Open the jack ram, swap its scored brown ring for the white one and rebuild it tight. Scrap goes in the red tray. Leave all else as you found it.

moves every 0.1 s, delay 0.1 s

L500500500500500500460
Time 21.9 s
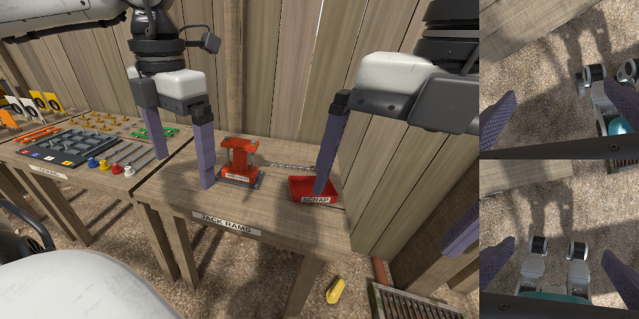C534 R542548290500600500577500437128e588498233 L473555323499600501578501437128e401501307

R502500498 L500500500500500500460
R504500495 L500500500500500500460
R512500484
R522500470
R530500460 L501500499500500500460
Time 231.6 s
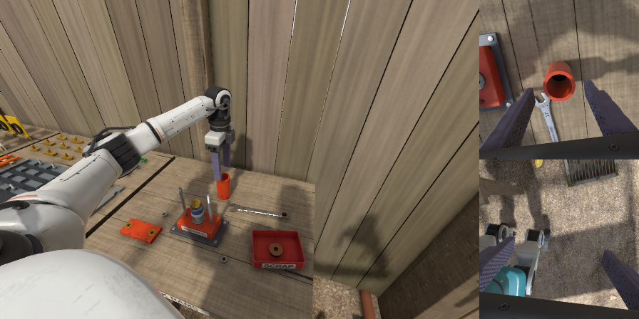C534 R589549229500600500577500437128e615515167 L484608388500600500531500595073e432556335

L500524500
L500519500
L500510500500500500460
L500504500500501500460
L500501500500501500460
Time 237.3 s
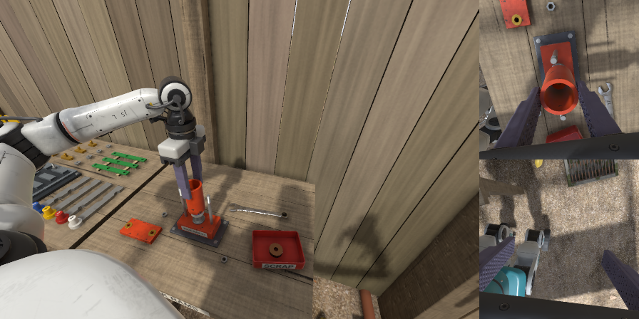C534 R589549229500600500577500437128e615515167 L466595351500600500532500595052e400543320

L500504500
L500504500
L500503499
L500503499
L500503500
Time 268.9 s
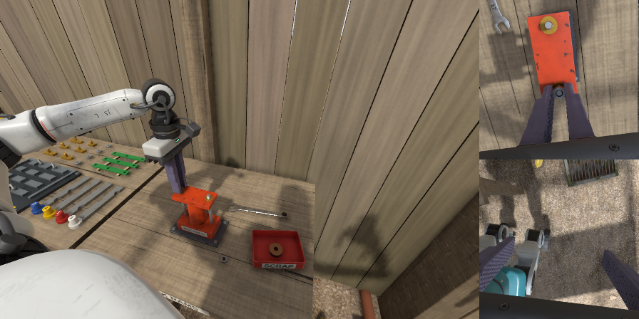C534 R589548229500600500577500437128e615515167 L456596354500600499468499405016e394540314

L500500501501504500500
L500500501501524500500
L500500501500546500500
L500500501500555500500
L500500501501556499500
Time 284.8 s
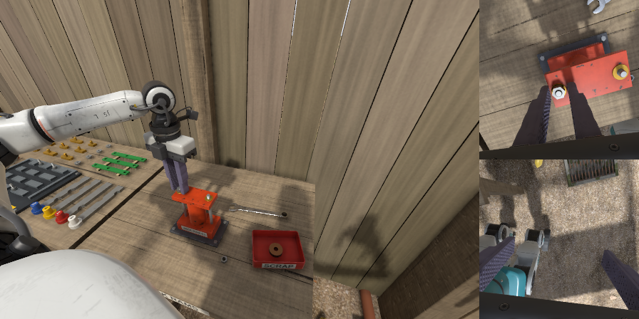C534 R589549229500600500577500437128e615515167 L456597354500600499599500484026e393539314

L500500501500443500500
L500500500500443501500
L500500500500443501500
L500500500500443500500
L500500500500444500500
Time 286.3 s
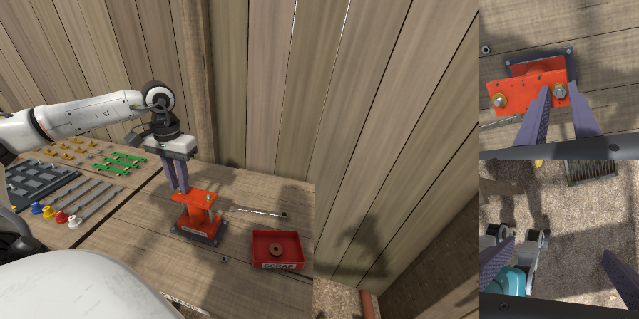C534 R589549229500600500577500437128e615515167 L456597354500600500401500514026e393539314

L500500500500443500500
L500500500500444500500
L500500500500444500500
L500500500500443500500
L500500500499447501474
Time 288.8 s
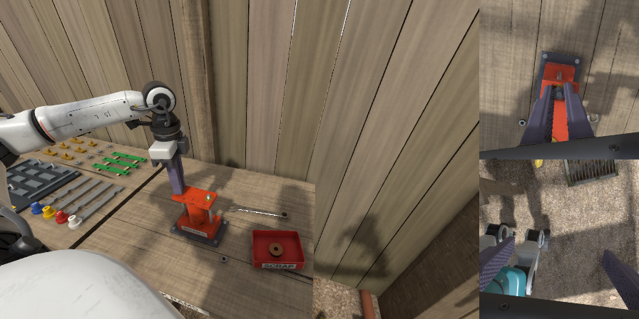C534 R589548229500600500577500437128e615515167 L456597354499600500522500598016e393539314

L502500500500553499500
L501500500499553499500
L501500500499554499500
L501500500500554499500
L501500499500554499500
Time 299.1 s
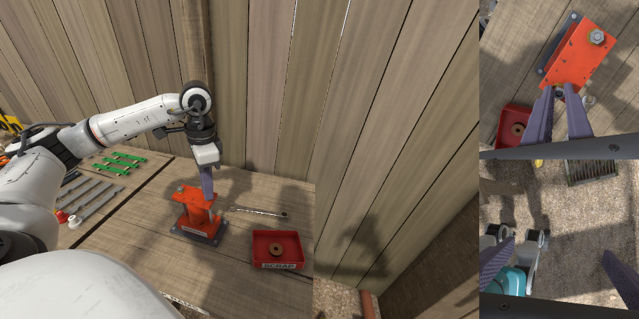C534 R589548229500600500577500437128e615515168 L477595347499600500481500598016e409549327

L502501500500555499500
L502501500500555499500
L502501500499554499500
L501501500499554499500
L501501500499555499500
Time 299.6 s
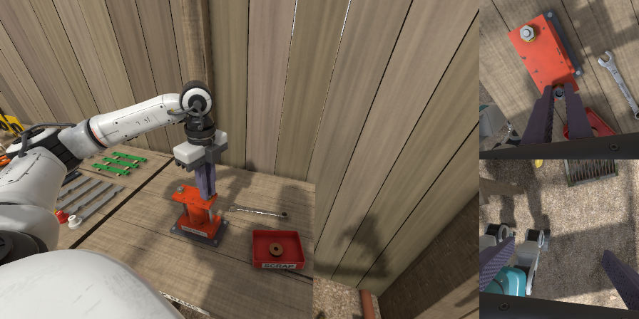C534 R589548229500600500577500437128e615515167 L477595347499600500575501566016e409549327

L501501500500555499500
L501501499500554499500
L501501499500554499500
L501501499500555499500
L501501499500555500500e499497500
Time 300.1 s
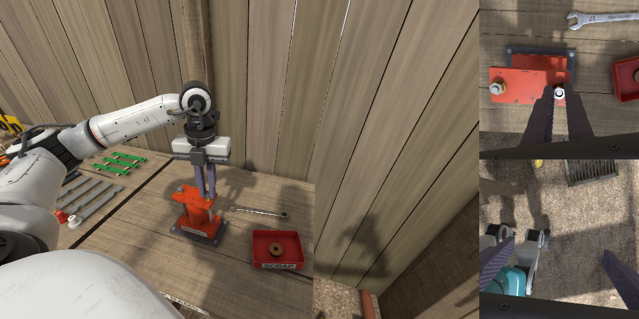C534 R589548229500600500577500437128e615515167 L477596347500600500595500467016e409549326

L501501500500554500500
L500501500499550499510
L500501500500531500500
L500501500500511500500
hold
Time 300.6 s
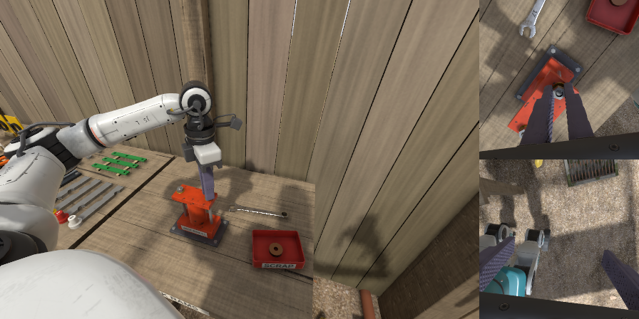C534 R589548229500600500577500437128e615515167 L478596347500600500542500409017e409548326

hold
hold
L500500500500495500500
L500500500500475500500
L500499500500454500500
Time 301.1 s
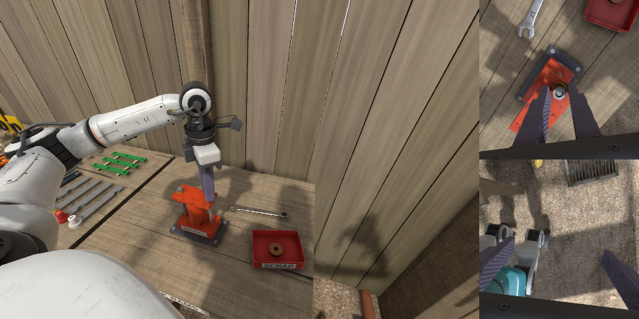C534 R589548229500600500577500437128e615515167 L478596347500600500549500413026e408548326

L500499500500446500500
L500500500500444501500
L500500500500443501500
L500500500500443500500
L500500500500443500500
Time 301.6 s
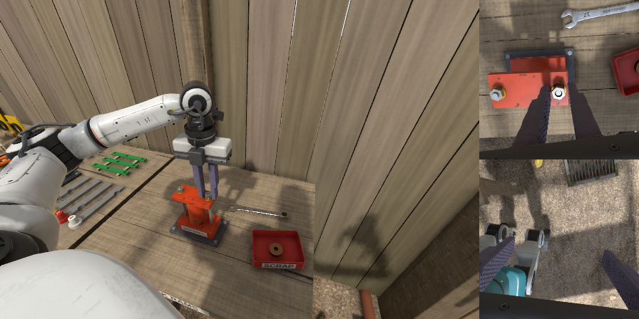C534 R589548229500600500577500437128e615515167 L478596347500600500600500499026e409549326

L500500500500443500500
L500500500500443500500
L500500500500444500500
L500500500500444500500e500497500
L500500500500443500500
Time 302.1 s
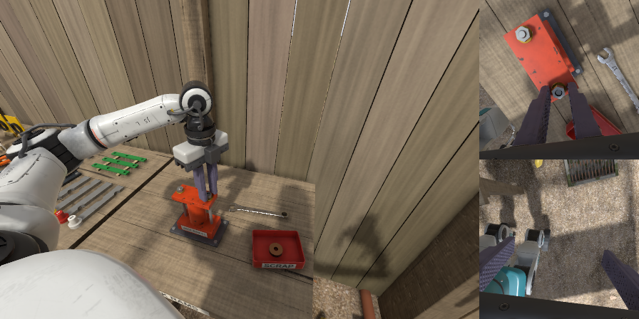C534 R589548229500600500577500437128e615515167 L478596347500600500547500588026e409549326

L500500500500443500500
L500500500499443500500
L500500500500443500500
L500500500500444500500
L500500500500444500500
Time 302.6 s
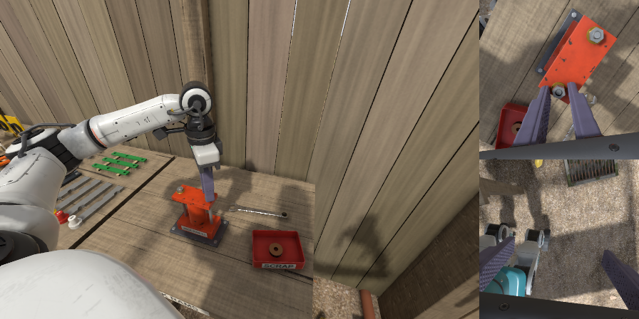C534 R589549229500600500577500437128e615515167 L478596347500600500443500582026e408549326

L500500500500443501500
L500500500500443501500
L500500500500443500500
L500500500500443500500
L500500500500444500500e500497500
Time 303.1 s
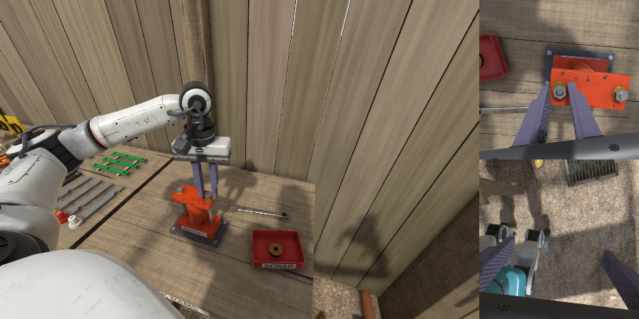C534 R589549229500600500577500437128e615515167 L478596347500600500401500487026e409549326

L500500500500444501500
L500500500499447501474
L500500500500467500500
L500500500500489500500
hold
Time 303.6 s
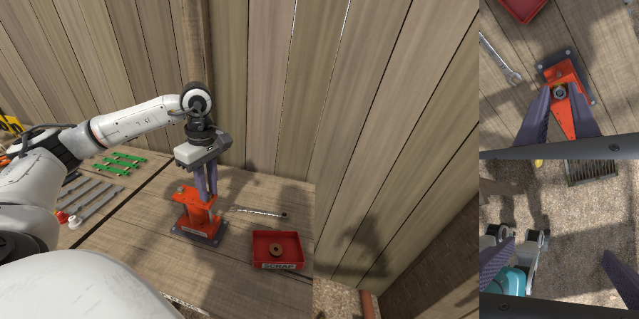C534 R589549229500600500577500437128e615515167 L478596347500600500443500418026e409549326

hold
hold
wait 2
L501500500500524500500
L501500500500548499500
L501500500500556499500
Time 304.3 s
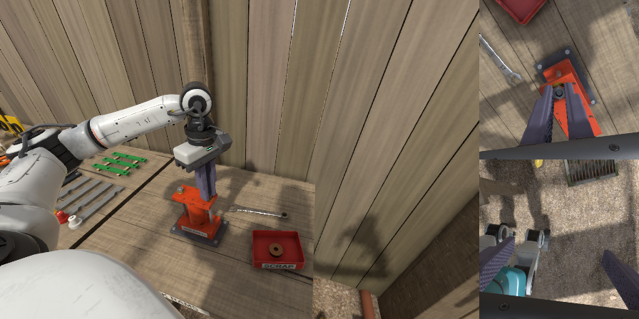C534 R589549229500600500577500437128e615515167 L478596347500600500418500443016e409549326

L501500500500557499500
L501500500500557499500
L501500500500557499500
L501500500500557499500
L501500500500557499500
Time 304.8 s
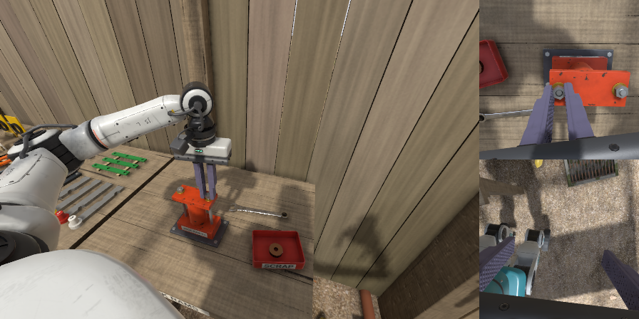C534 R589549229500600500577500437128e615515167 L477596347499600500407499538016e409550327

L501500500500557499500
L501500500500557499500e497496499
L501500500499556499500
L501500500499556499500
L501500500499557499500
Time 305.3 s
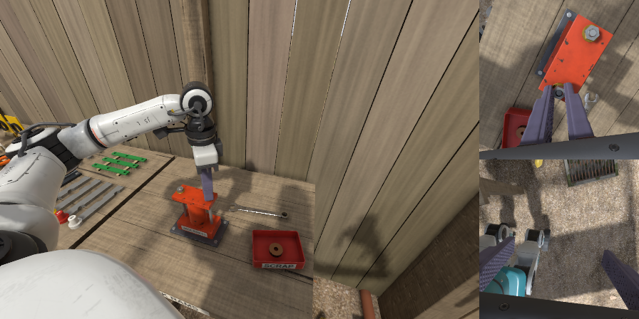C534 R589548229500600500577500437128e615515167 L477596347499600500490500600016e409549326

L501500500500557499500
L501500500500557499500
L501500500499557499500
L501500500499557499500
L501500500500556499500
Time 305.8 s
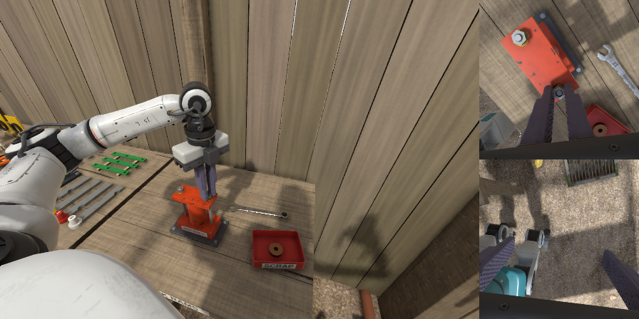C534 R589548229500600500577500437128e615515167 L477596347500600500584500554016e409549326

L501500500500556499500
L501500500500557499500
L501500500500557499500
L501500500500557499500
L501500500500557499500
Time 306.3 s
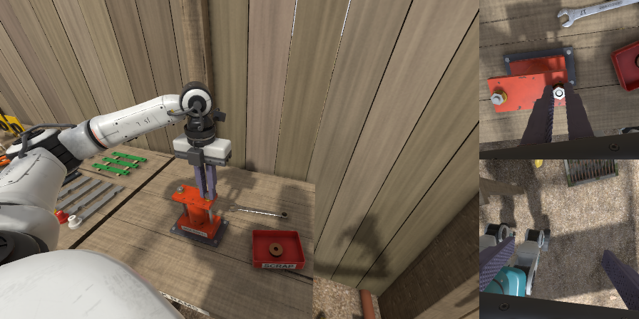C534 R589548229500600500577500437128e615515167 L478596347500600500587500451016e409549326

L501500500500553499510e500497500
L501500500500532499500
L501500500500511499500
hold
L499500500500496500500
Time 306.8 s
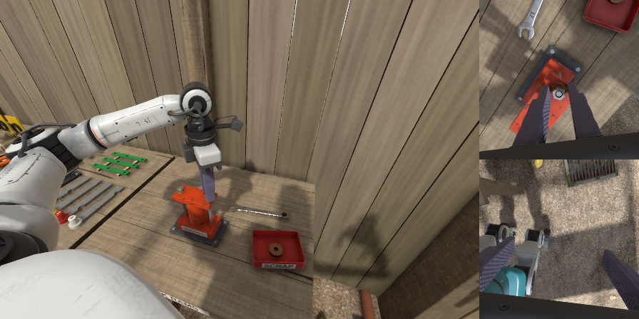C534 R589549229500600500577500437128e615515167 L478596347500600500542500409026e409549326

L499500500500475500500
L500500500500454500500
L500500500500445501500
L500500500500443501500
L500500500500443500500
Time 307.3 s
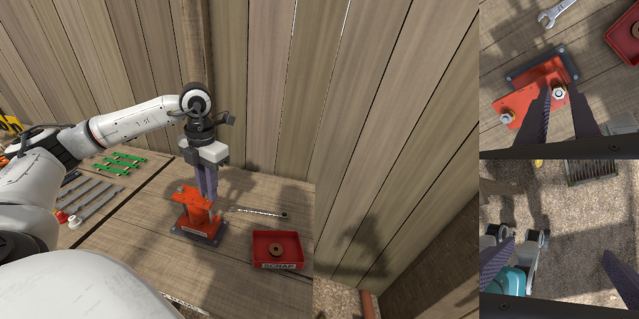C534 R589549229500600500577500437128e615515167 L478596347500600500590500457026e409549326

L500500500500443500500
L500500500499443500500
L500500500499444500500
L500500500500444500500
L500500500500443501500e499498500
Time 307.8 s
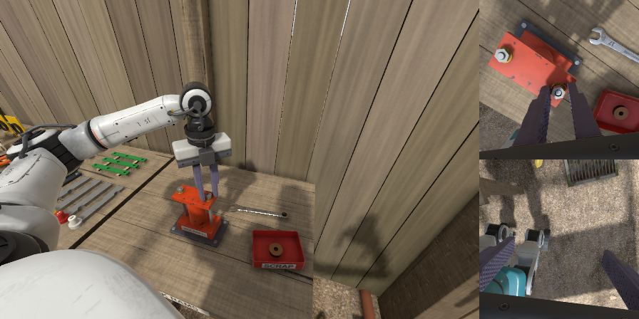C534 R589549229500600500577500437128e615515167 L478596347500600500580500560026e409550326

L500500500500443501500
L500500500500443500500
L500500500500444500500
L500500500500444500500
L500500500500443500500
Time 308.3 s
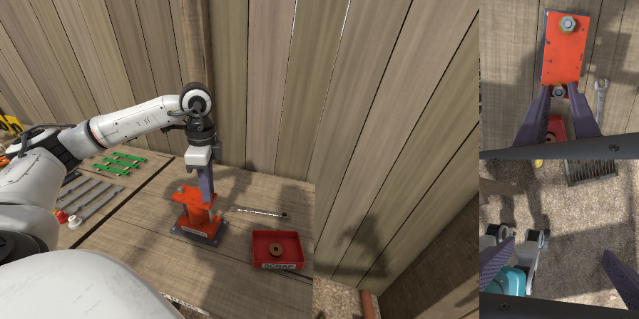C534 R589549229500600500577500437128e615515167 L478596347500600500484500599026e409549326

L500500500500443501500
L500500500500443501500
L500500500500443500500
L500500500500443500500
L500500500500444500500e500498500
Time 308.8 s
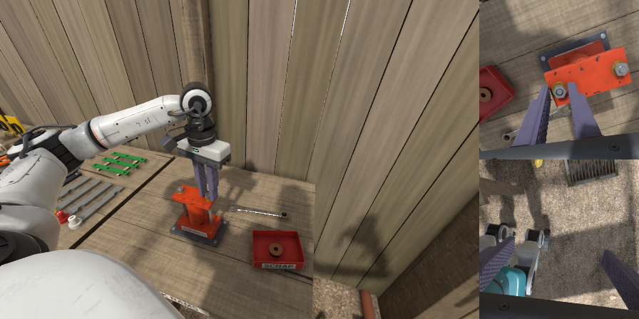C534 R589549229500600500577500437128e615515167 L478596347500600500405500530026e409550326

L500500500500444501500
L500500500500443501500
L500500500500443500500
L500500500500447500474
L500500500500468500500
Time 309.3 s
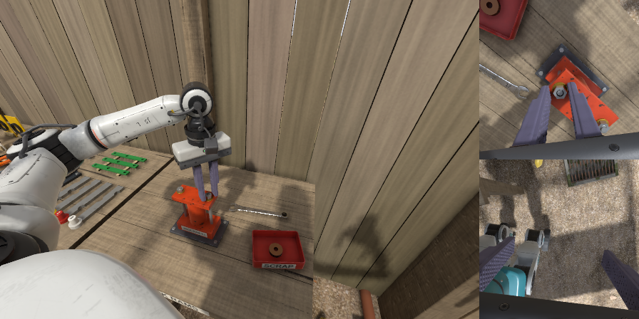C534 R589549229500600500577500437128e615515167 L478596347500600500428500430026e409549326

L500500500500489500500
hold
hold
hold
L500500500500504500500
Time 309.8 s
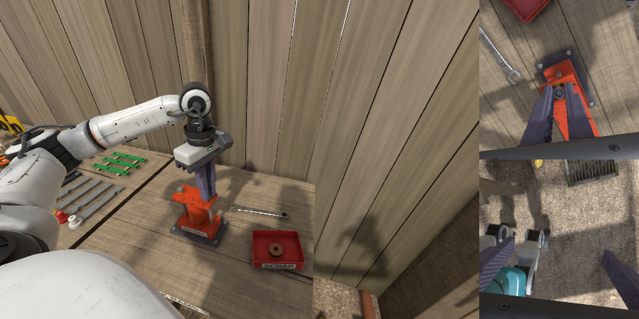C534 R589549229500600500577500437128e615515167 L478596347500600500443500418016e408549326

L500500500500525500500
L500500500500546500500
L501500500500555500500
L501500501500556500500e501497501
L501500501500556499500
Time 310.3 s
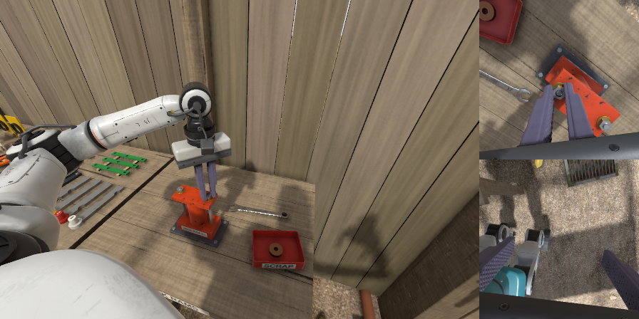C534 R589549229500600500577500437128e615515167 L478596347500600500404500474016e409549326

L501500501500557499500
L501500501500557499500
L501500501500557499500
L501500500500557499500
L501500500500557499500
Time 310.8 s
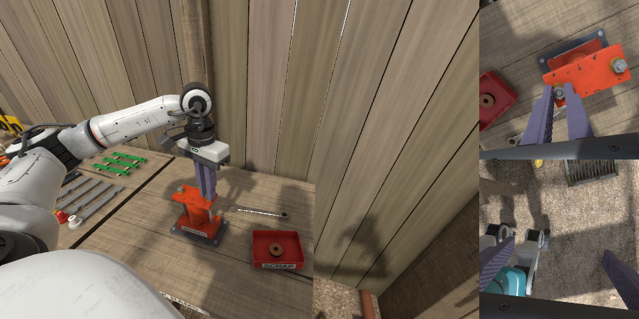C534 R589549229500600500577500437128e615515167 L477596347499600500432500573016e409549326

L501500500500557499500
L501500500500556499500
L501500500500556499500
L501500500500557499500
L501500500499557499500
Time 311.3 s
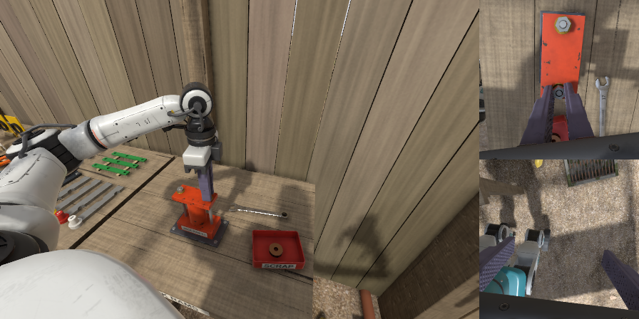C534 R589549229500600500577500437128e615515167 L477596347499600500533500594016e409549326

L501500500499557499500
L501500500500557499500
L501500500500557499500
L501500500500557499500e500498500
L501500500500556499500
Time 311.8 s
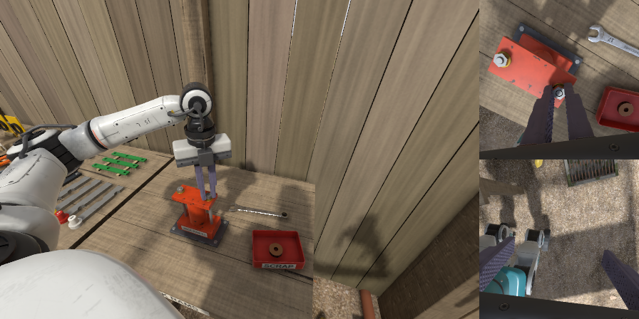C534 R589549229500600500577500437128e615515167 L477596347499600500599501513016e409549326

L501500500500556499500
L501500500500557499500
L501500500500557499500
L501500500500553499510
L501500500500533499500
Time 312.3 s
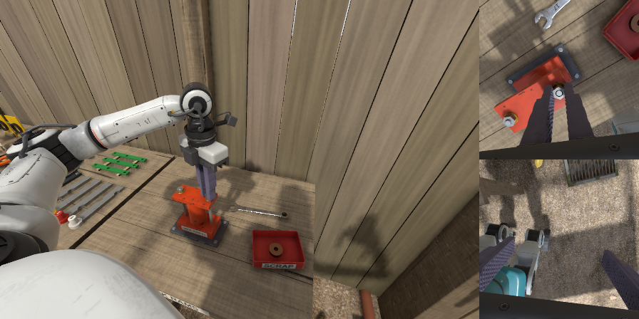C534 R589549229500600500577500437128e615515167 L478596347500600500551500414016e409549326

hold
hold
hold
hold
L499501500499476500500
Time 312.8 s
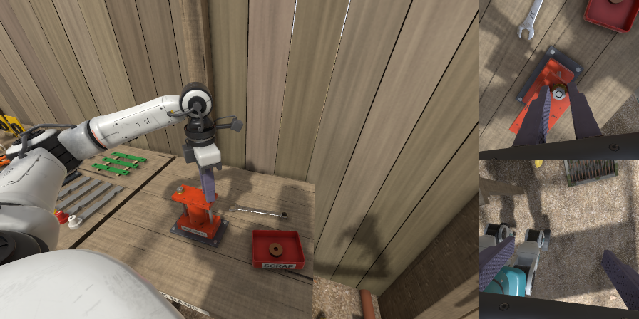C534 R589549229500600500577500437128e615515167 L478596347500600500542500409026e409549326

L498501500499451501500e499497500
L499500500500444501500
L500499500500444500500
L500500500500443500500
L500500500500443501500
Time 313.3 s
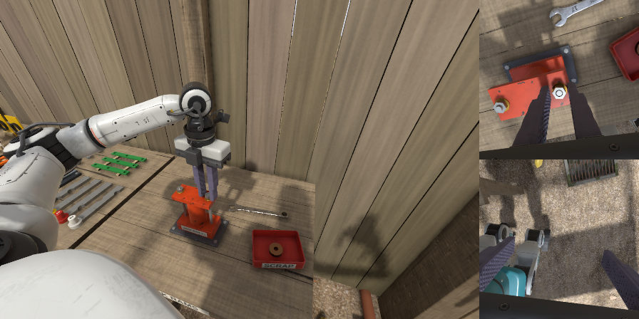C534 R589548229500600500577500437128e615515167 L477596347500600500597500478026e408548326

L500500500500443501500
L500500500500443500500
L500500500500443500500
L500500500500444500500
L500500500500444500500
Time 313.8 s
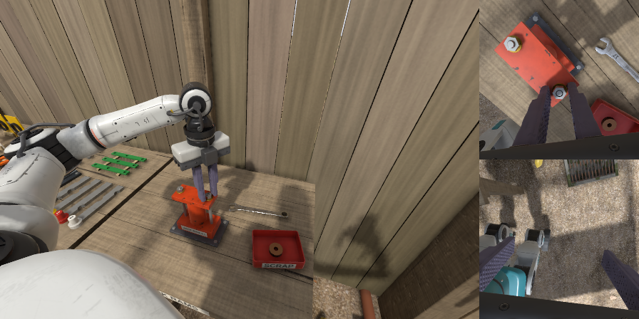C534 R589548229500600500577500437128e615515167 L477596347500600500565500576026e408549326

L500500500500443500500
L500500500500443500500
L500500500500443501500e499497500
L500500500500443501500
L500500500500443500500
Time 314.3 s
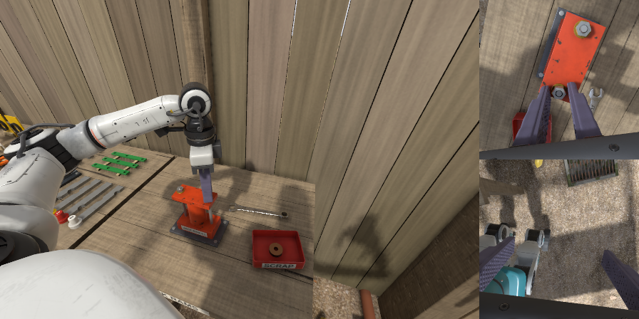C534 R589548229500600500577500437128e615515167 L477596347500600500462500592026e408549326

L500500500500444500500
L500500500500444500500
L500500500500443501500
L500500500500443501500
L501500500500443500500
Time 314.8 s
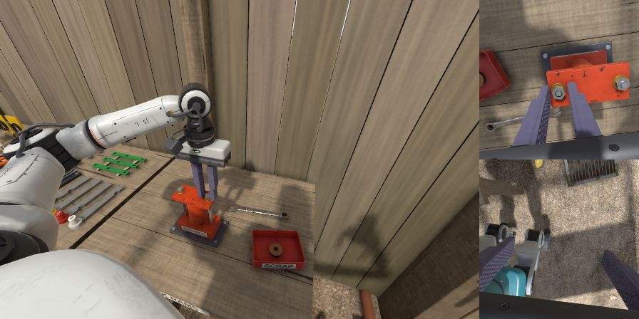C534 R589549229500600500577500437128e615515167 L477597347500600500400500498026e408549326

L500500500500443500500
L500500500500444501500
L500500500500448501474
L500500500500467500500
hold
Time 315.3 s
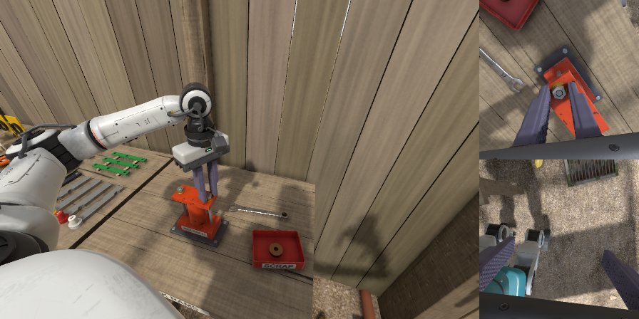C534 R589549229500600500577500437128e615515167 L477596347500600500440500420026e408549326

hold
hold
hold
L500500500500504500500
L500500500500524500500
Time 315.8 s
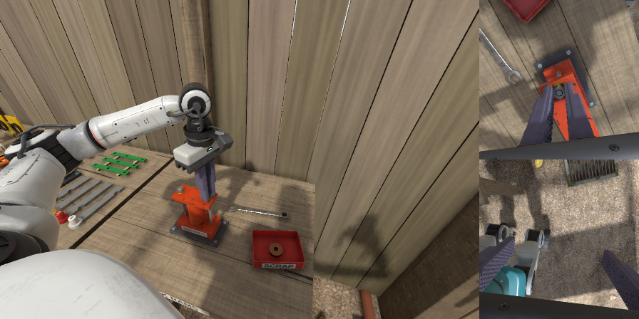C534 R589549229500600500577500437128e615515167 L477596347500600500442500419016e408549326

L500500500500546500500
L500500500500555500500
L500500500500556499500e500497500
L500500500500556499500
L500500500500557499500
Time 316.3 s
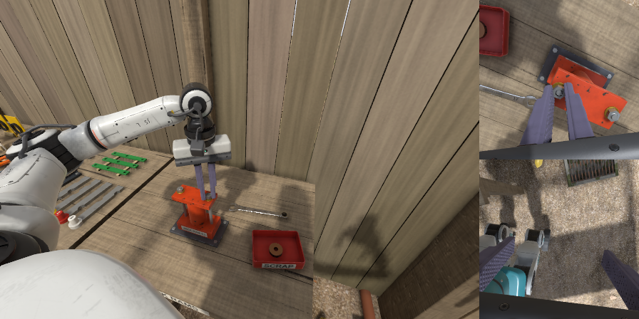C534 R589548229500600500577500437128e615515167 L477596347500600500400500495016e408549326

L500500500500557499500
L500500500500557499500
L500500500500557499500
L500500500500556499500
L500500500500556499500
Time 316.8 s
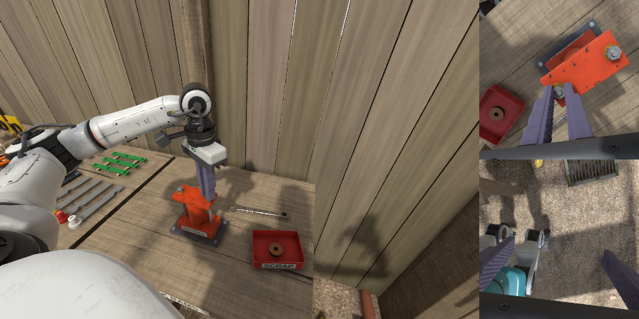C534 R589548229500600500577500437128e615515167 L477596347500600500449500586016e408549326

L499500500500557500500
L499500500500557500500
L499500500500557500500e500498500
L499500500500557500500
L500500500499556499500
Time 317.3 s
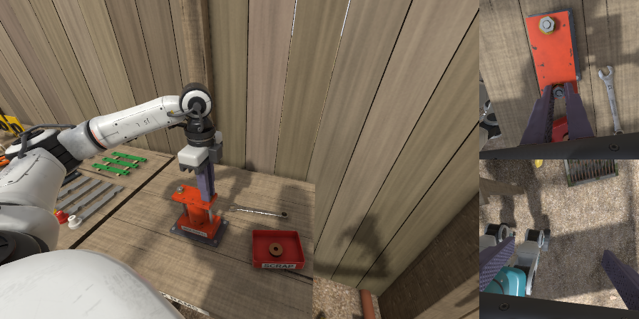C534 R589549229500600500577500437128e615515167 L477597347500600500553500585016e408549326

L500500500499556499500
L500500500500557499500
L500500500500557500500
L500500500500557500500
L500500500500557499500
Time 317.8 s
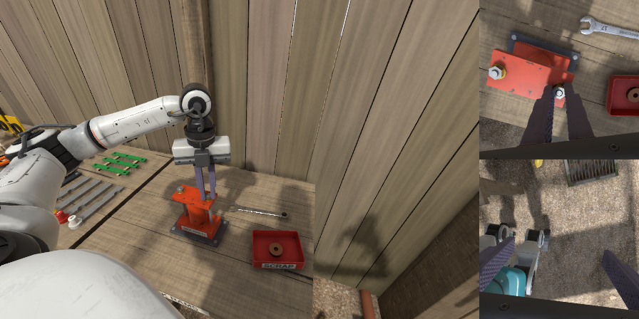C534 R589549229500600500577500437128e615515167 L477597347500600499600500492016e409549326

L500500500500557499500e497496499
L500500500500557499500
L500500500500552499510
L500500500500532499500
L500500500500511499500
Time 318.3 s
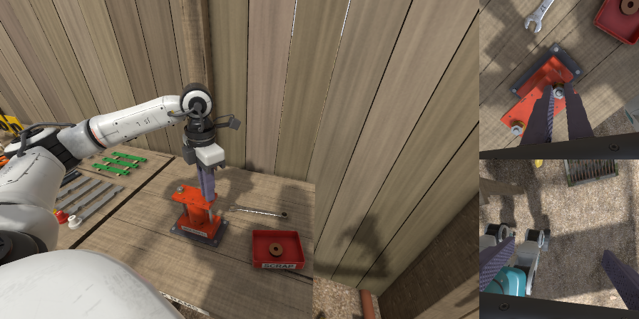C534 R589548229500600500577500437128e615515167 L477597347499600500546500411016e408549326

hold
L500500500500500500500
hold
L500500500500496500500
L500500500500475500500
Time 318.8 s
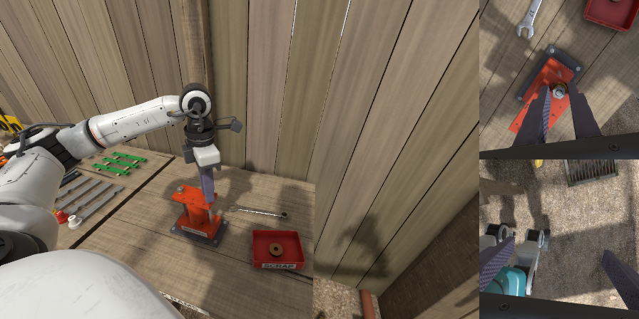C534 R589548229500600500577500437128e615515167 L477597347500600500543500410026e408548326

L500500500500454500500
L500500500500445501500
L500500500500444501500
L500500500500444500500
L500500500500443500500
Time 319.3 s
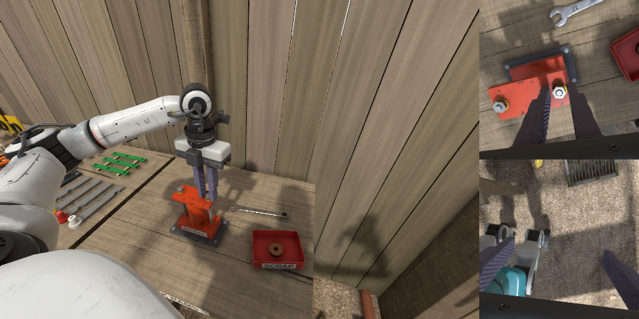C534 R589548229500600500577500437128e615515167 L477597347499600500597501477026e408549326

L500500500500443500500
L500500500500443500500
L500500500500443500500
L500500500500443500500
L500500500500444501500
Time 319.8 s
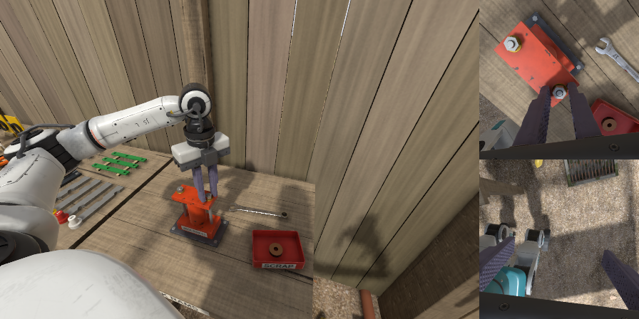C534 R589548229500600500577500437128e615515167 L477597347500600500564500576026e408549326

L500500500499444501500e501497501
L500500500500443500500
L500500500500443500500
L500500500500443500500
L500500500500443501500
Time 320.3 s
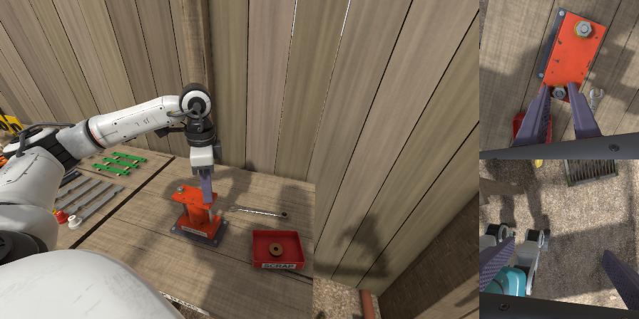C534 R589548229500600500577500437128e615515167 L477597347500600499452501588026e408549326

L500500500500444501500
L501500500500444500500
L500500500500443500500
L500500500500443501500
L500500500500443501500
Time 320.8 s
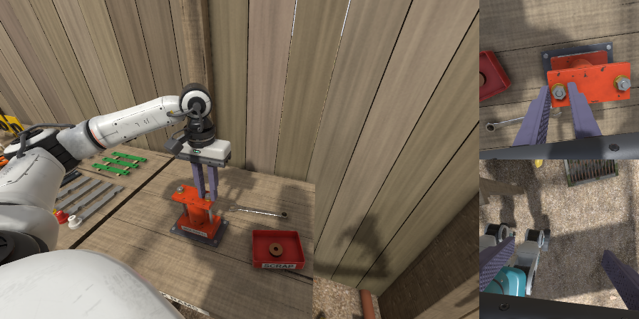C534 R589548229500600500577500437128e615515167 L477597347500600499400500498026e408549326

L500500500500443501500
L500500500500444501500
L500500500500448500474
L500500500500467500500
hold
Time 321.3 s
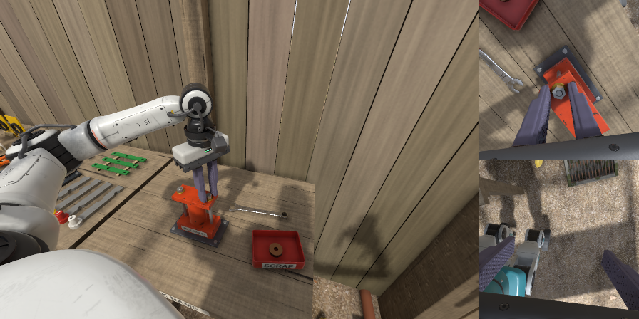C534 R589548229500600500577500437128e615515167 L477597347500600500440500420026e408549326

hold
hold
L500500500500500500500
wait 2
L500500500500524500500
L500500500500549500500e499497500
